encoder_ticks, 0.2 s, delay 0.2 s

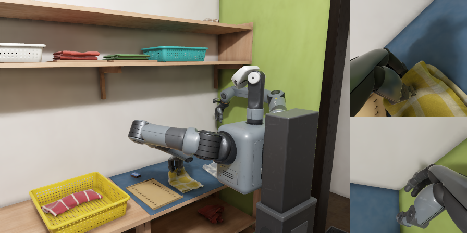R joints 99 77 -97 62 -88 60 -148, 701 -419 275, 0 0 -100, 91 -42 0, 45, tips 17 16 124, 26 78 124, 6 78 125, -15 78 121. L joints 86 54 -105 119 39 -61 103, 547 49 46, -3 0 -100, -100 2 3, 2, tips 16 -35 124, 24 -54 125, 6 -53 126, -13 -48 121. Torso joints 607. Base. Camera -601 804 663, 82 -53 -20, -55 -84 -2
3176,2924,944,2749,1046,2729,365,45,17,16,124,26,78,124,6,78,125,-15,78,121,3026,2660,849,3404,2492,1352,3225,2,16,-35,124,24,-54,125,6,-53,126,-13,-48,121,607,0,0,2048

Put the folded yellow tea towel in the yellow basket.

3176,2924,943,2749,1046,2729,365,45,17,16,124,27,78,125,6,78,125,-15,78,121,3042,2681,862,3437,2514,1334,3218,0,20,-57,115,23,-40,119,6,-45,122,-12,-47,121,607,0,0,2048
